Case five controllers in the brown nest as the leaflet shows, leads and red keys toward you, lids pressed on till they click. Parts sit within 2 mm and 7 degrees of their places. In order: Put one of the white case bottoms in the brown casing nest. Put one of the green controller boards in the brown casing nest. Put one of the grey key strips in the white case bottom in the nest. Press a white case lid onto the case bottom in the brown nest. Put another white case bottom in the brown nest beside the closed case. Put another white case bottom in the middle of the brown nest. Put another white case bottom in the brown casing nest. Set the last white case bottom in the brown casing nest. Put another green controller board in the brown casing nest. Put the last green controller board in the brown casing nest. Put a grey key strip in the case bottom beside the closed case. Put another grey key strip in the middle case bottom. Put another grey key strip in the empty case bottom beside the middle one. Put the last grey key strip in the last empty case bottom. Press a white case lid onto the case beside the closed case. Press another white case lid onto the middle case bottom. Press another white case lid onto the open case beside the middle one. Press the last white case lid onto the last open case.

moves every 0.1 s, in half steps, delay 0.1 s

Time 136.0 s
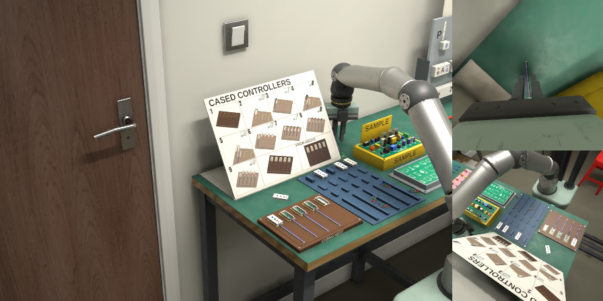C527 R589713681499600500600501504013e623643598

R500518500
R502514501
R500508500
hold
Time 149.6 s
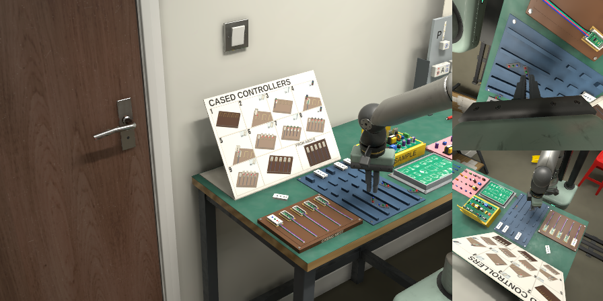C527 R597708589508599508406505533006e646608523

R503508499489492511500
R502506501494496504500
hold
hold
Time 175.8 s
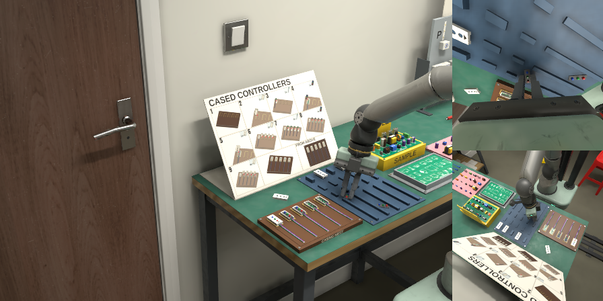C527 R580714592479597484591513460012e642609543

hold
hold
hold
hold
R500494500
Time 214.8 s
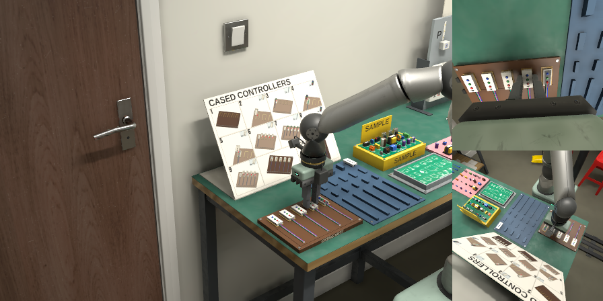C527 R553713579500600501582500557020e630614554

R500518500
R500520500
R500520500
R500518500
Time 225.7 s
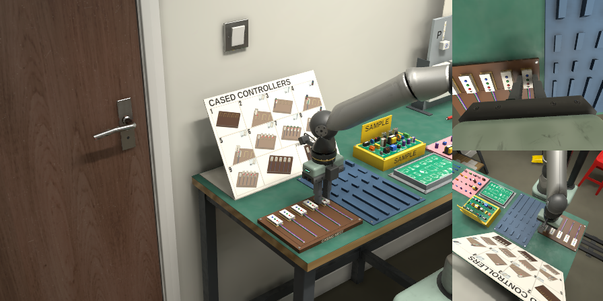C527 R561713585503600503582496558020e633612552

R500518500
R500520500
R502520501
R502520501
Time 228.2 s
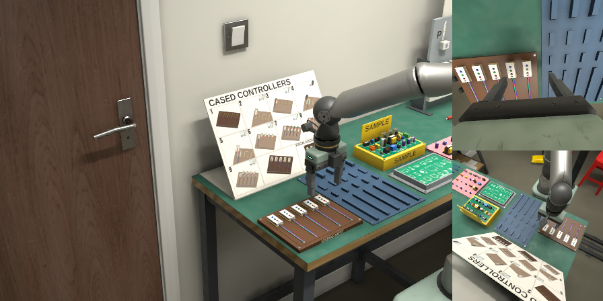C527 R563700582502600502582497558090e637610543

R526416467497500503500
R519438473
R510462485
R505484493
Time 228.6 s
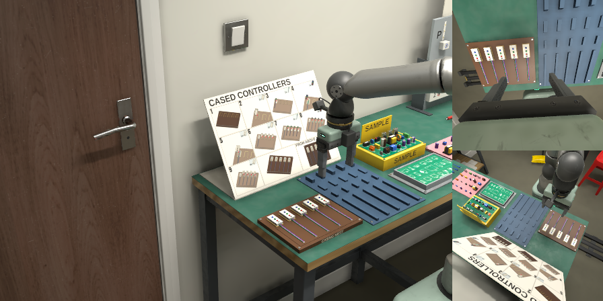C527 R568682575500600501582500558090e643608528

hold
hold
R499500502499500502500
hold
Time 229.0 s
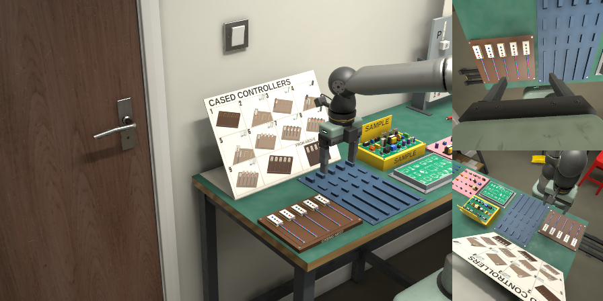C527 R569680574500600500582499558090e644608526

hold
hold
hold
hold
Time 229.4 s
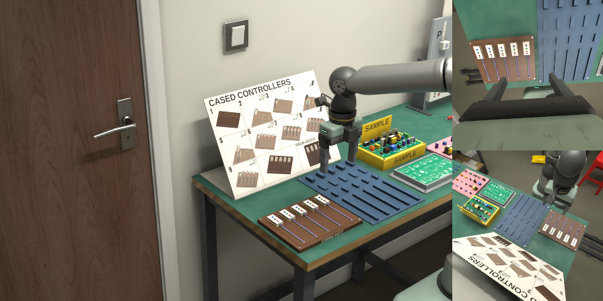C527 R568680575500600500582500558090e644608526

hold
hold
hold
hold
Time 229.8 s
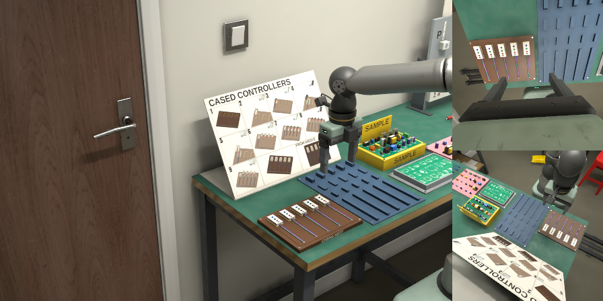C527 R568680575500600500582500558090e644608526

hold
hold
hold
hold
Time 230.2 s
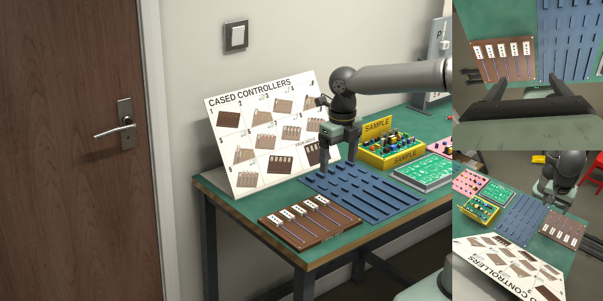C527 R568680575500600500582500558090e644608526

done
